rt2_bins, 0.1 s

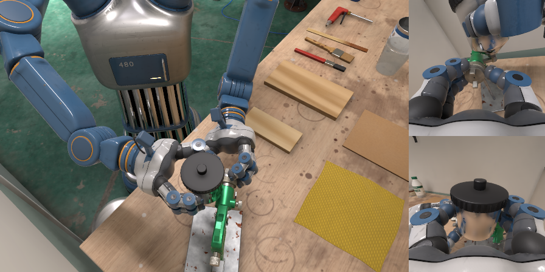R 714 146 218, 45 89 5, 89 -45 -5, 59, tips 0 -39 116, 15 42 117, -15 42 117. L 683 198 161, 97 -25 -4, -25 -90 -35, 23, tips 0 23 114, 16 -20 116, -16 -25 117. Camera 946 128 687, -56 6 -83, 12 99 -1

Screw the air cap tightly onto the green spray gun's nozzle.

0 128 128 128 128 128 128 157 128 128 128 128 128 128 128 128 128 128 128 129 113 132 129 236 128 130 129 128 126 128 128 126 129
